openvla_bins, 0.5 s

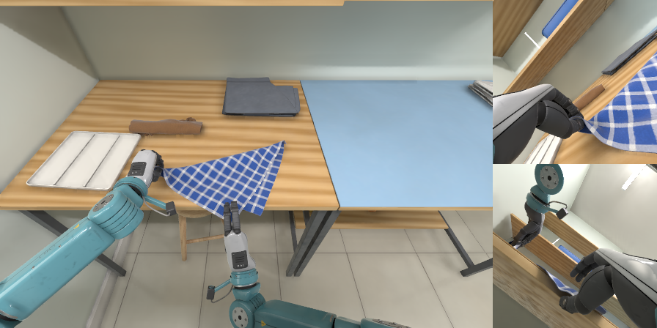R -42 130 579, -15 -64 76, -2 -76 -65, 42, tips 15 19 124, 21 75 125, 4 76 125. L -244 13 615, -6 12 99, 8 99 -12, 0, tips 15 -43 123, 21 -54 125, 4 -53 124. Base. Head 0 49. Camera 1301, 0 -66 -75

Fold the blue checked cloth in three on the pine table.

127 129 122 124 126 123 102 128 130 128 128 126 128 128 126 128 128 128 128 128 128 128 0 128 128 128 128 128 128 128 128 128 128 128 128 128 128
